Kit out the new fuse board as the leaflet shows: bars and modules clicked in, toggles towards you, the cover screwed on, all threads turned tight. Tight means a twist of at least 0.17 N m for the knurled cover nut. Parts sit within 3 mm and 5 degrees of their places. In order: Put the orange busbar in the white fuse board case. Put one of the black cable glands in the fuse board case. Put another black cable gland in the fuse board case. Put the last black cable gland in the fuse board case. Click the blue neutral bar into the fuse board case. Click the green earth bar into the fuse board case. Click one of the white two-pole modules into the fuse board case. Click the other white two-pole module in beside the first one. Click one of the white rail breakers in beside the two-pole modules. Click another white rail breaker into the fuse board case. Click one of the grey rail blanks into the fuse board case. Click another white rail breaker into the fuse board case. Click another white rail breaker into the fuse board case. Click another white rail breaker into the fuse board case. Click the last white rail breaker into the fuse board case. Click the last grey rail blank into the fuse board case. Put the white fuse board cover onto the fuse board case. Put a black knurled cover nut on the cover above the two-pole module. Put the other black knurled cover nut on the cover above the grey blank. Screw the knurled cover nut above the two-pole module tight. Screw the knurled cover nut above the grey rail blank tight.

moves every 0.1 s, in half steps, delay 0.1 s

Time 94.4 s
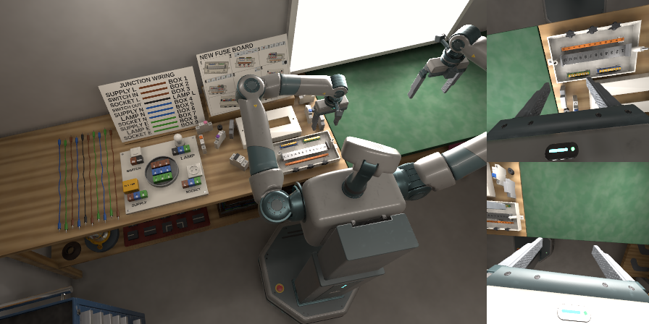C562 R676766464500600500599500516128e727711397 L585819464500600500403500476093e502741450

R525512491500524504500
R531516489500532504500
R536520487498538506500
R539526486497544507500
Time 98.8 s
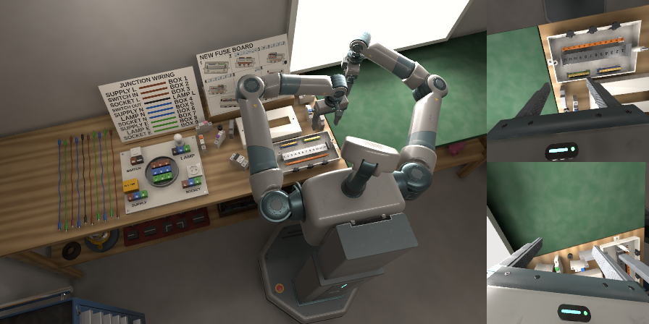C562 R612809511500600500482500402128e681767469 L585819464500600500403500476093e502741450

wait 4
R497496497
hold
hold
R482498506499500502460e487484505 L481486499e500502500
R464502519500500504460e476470510 L460472498e462486488
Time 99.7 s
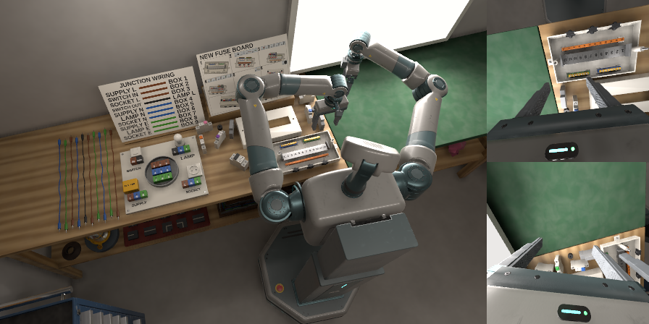C562 R611809511500600500482500402128e681767469 L585819464500600500403500476093e502741450

R427512543502500510460e454458515 L420446499
R397524565504500517468e429478524 L385426499
R374538581505500519500 L357408498
R364548590506500522500 L344398499
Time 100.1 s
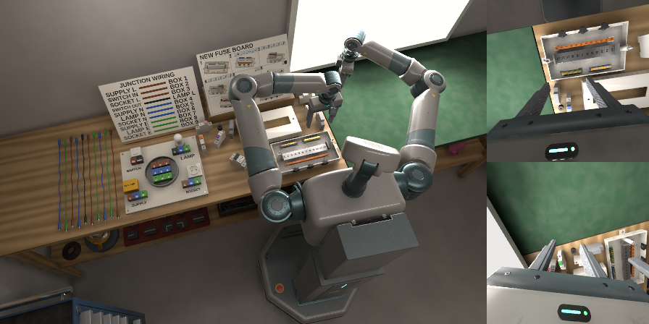C562 R601811518494600500482499402056e672762472 L573811464500600500403500476093e488736445

R358556594505500524500 L340404499
R358560594505500524500 L338416499e370476423
R370560586506500522500 L338440499e375490421
R388556574507500520500 L336462498e379504421
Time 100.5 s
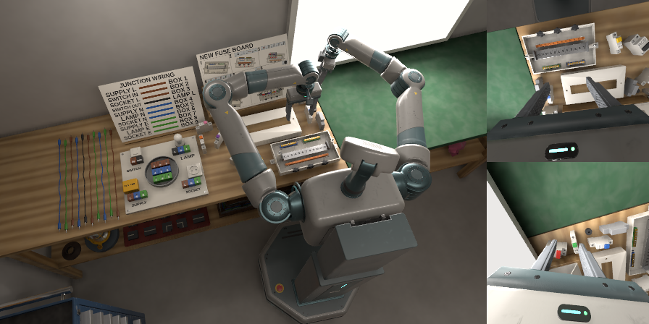C562 R579820533482598502482498402056e652767476 L549797465501600500403501476093e466732433

R420548551 L336482498e385518419
R452534532 L338490499
R477520514 L338496499
R493508506 L340498499
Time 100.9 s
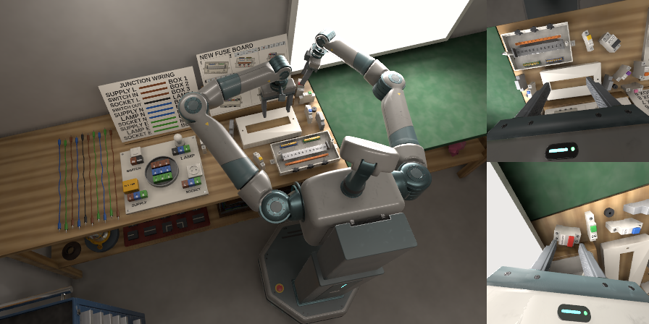C562 R567827541476597503482499402056e642771477 L523794465501600500403501476093e448735420

L340498499e415532414
L340498499
L342498498
L350498500
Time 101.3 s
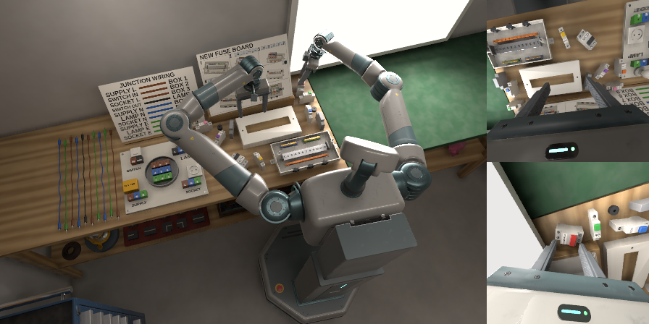C562 R566828541475597504482500402056e642771477 L498794465501600500403501476093e435740406

L377498498
L409498499
L447498497
hold
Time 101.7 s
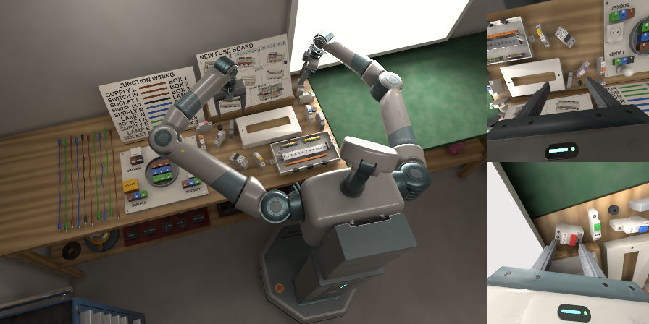C562 R566828541475597504482500402056e642771477 L479794465501600500403501476093e429743398

L492498499
hold
hold
hold
hold
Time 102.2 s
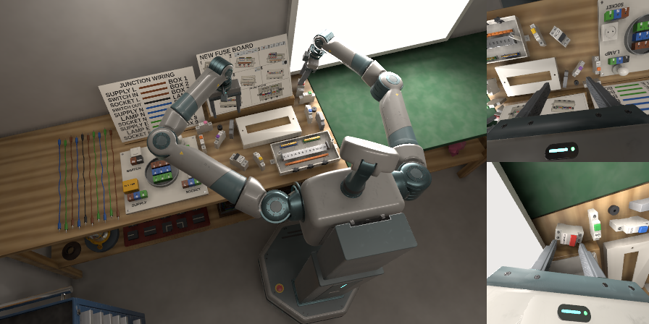C562 R566828541475597504482500402056e642771477 L477794465500600500403500476093e429744397

hold
R505498498 L507498499
R506498496
L507498499
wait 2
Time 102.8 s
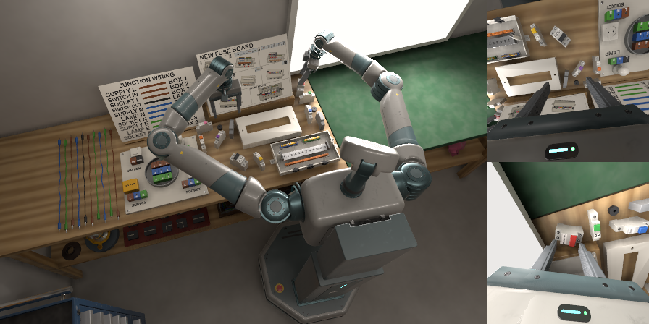C562 R566828541475597504482500402056e642771477 L477794466500600500403500476093e429744397

hold
R503516499
R503532497501500503500
R503548497
R503550497
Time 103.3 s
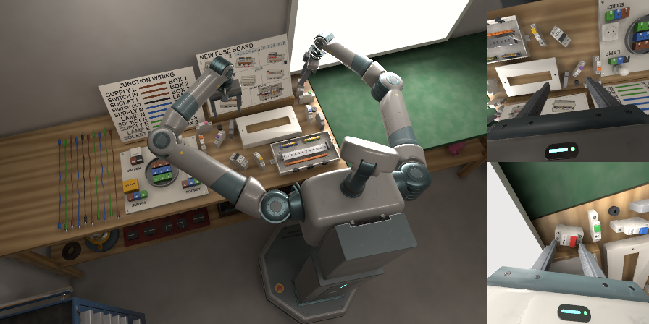C562 R566831541475597504482500402056e643774477 L477794465500600500403500476093e429744397

R503536499
hold
hold
hold
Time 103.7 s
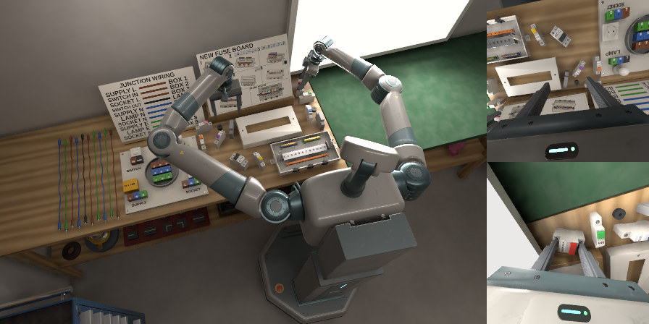C562 R567837541474597504482500402056e643776477 L477794466500600500403500476093e429744397

hold
R502498496500502500460
R502498496500502500460
R503498497500500500460
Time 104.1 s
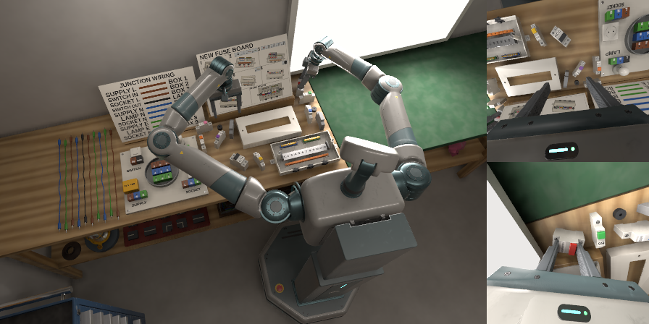C562 R567837541474597505482500402044e644776477 L477794466500600500403500476093e429744397

R503498499500500500490
R503496499500500500490
R503482499500500500490
R501462498
R502422496
R501390492
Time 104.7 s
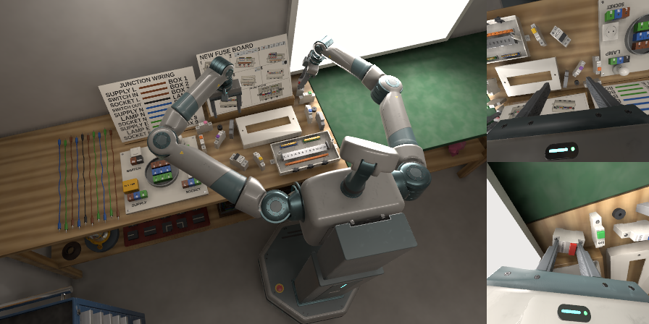C562 R567834541475597505482500402044e643774477 L477794466500600500403500476093e429744397

R498370473502498501500
R491372450502494501500
R482402414500490500500
R476434383499486502500
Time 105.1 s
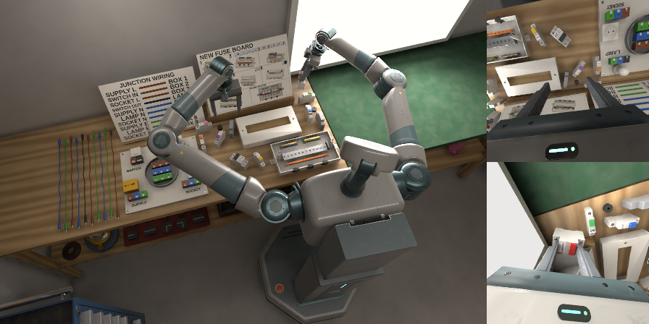C562 R566816537474597505483501401044e646765477 L477794465500600500403500476093e429744397

R470466359497482501500
R471484349497480501500
R469494342497480501500
R467498341497480501500
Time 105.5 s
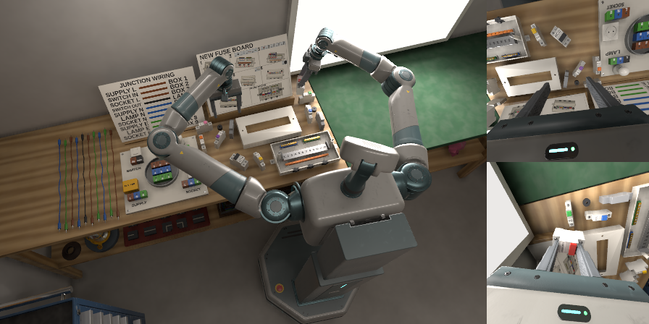C562 R561810517474596503492501400044e653764476 L477794466500600500403500476093e429744397

R466498338498480499500
R466498340498480499500
R466498340498480499500
R467500341497480501500
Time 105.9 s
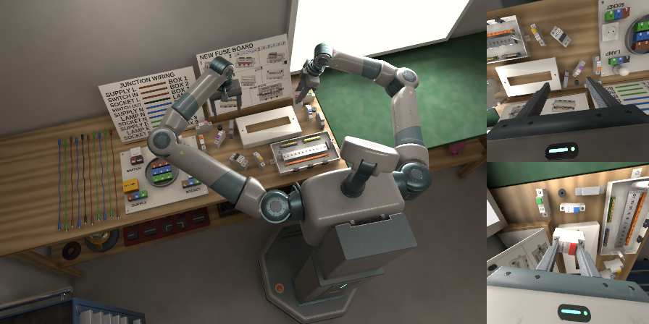C562 R555810493474597500502501400044e654765476 L477794466500600500403500476093e429744397

R467500341497480501500
R468502339497480501500
R466516338497480501500
R466536340497480501500
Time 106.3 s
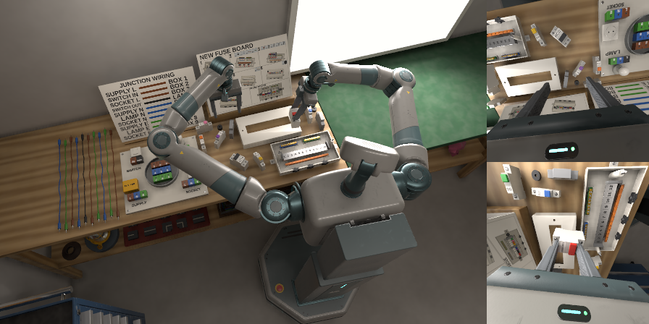C562 R550810469474597497512500401044e649765477 L477794466500600500403500476093e429744398

R468568350498482499500
R473592365500484500500
R480592398500488500500
R488576432499490502500
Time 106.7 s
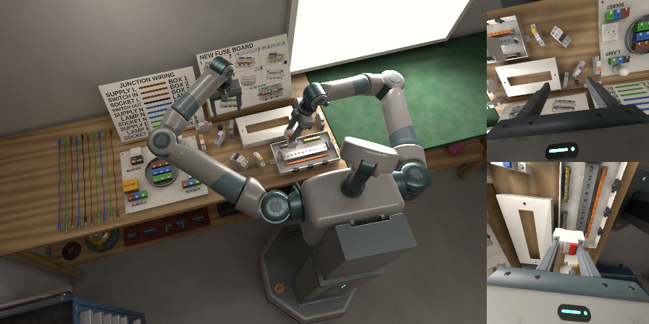C562 R545821446475597495522500402044e639773477 L477794465500600500403500476093e429744398

R496546464
hold
R501506492
hold
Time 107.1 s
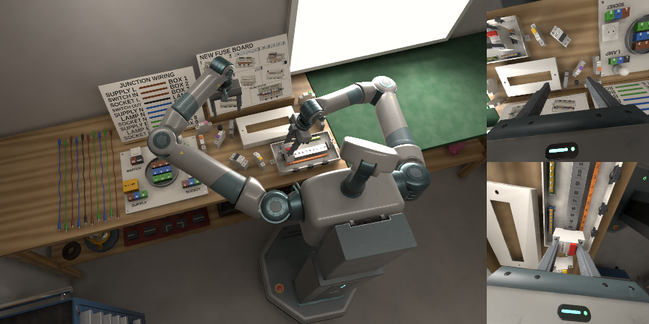C562 R544829440474596493525500403044e638777477 L477794466500600500403500476093e429744398

hold
hold
R497502497
R492504494501500498500
R492508492
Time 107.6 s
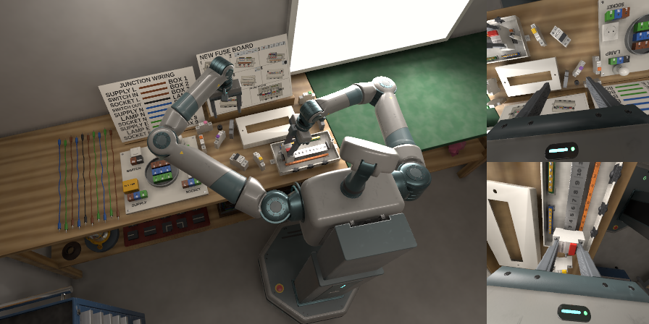C562 R543829440474596493525500403044e637778477 L477794466500600500403500476093e429744398

R496508494
R502510496
R503512499
R501518498
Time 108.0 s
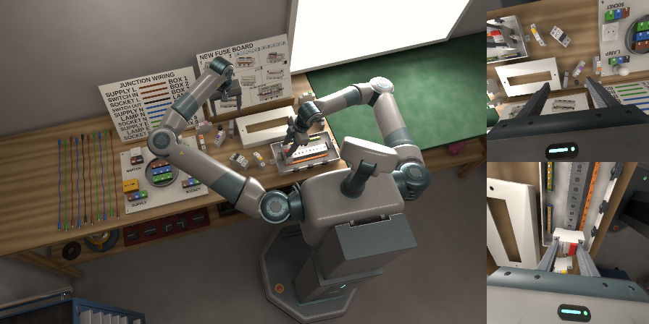C562 R542831439475597494525500403044e636778476 L477794466500600500403500476093e429744398

R500526496
R499532497
R499538497
R499538497
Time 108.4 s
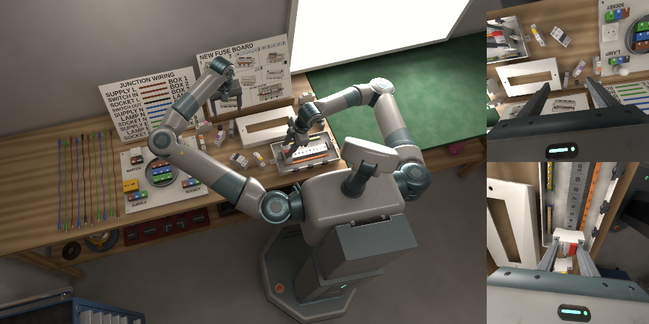C562 R542832439475597494525501403044e636779476 L478794465500600500403500476093e429744398

R499532497
R501512498
R503496497
R503494497
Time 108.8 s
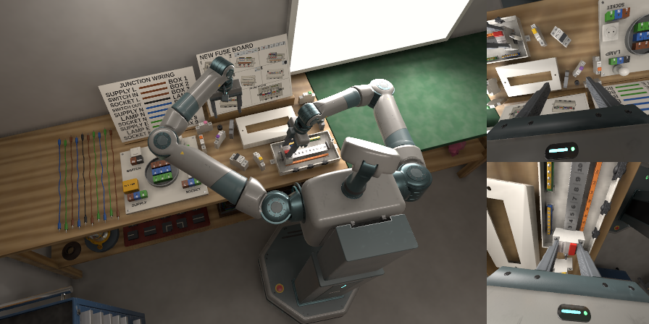C562 R542833439475597494525500403044e636780476 L478794465500600500403500476093e429744398

R503492497
hold
hold
hold
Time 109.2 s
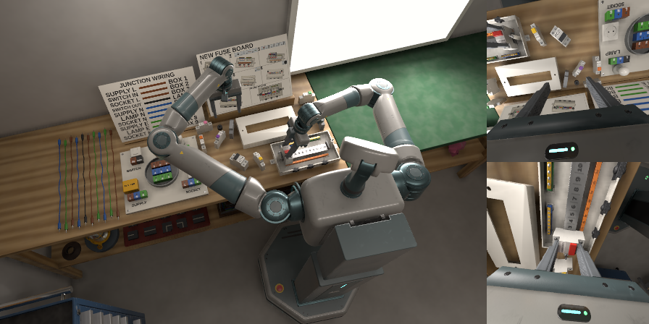C562 R542833439475597494525500403044e636780476 L477794466500600500403500476093e429744398

hold
R502496496498500499512 L506508485500508500464e496502494
L512524471500518500500e492506488
L520554443500538500500
R503500499 L528584418500556500500
